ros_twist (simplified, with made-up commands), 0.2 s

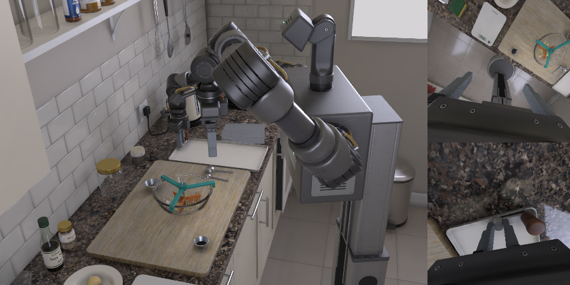R 499 -660 31, 0 0 -100, -37 -93 0, 21. L 363 137 463, 0 0 -100, 0 -100 0, 110. Base. Camera 367 1242 1063, -1 -88 -48, -100 3 -5

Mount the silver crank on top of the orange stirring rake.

right_twist: {linear: {x: -0.004, y: 0.075, z: 0.096}, angular: {x: 0.00, y: 0.01, z: 0.76}}
right_gripper: {position: 0.000}
left_twist: {linear: {x: 0.000, y: 0.000, z: 0.000}, angular: {x: 0.00, y: 0.00, z: 0.00}}
left_gripper: {position: 0.110}
cmd_vel: {linear: {x: 0.000, y: 0.000}, angular: {z: 0.00}}
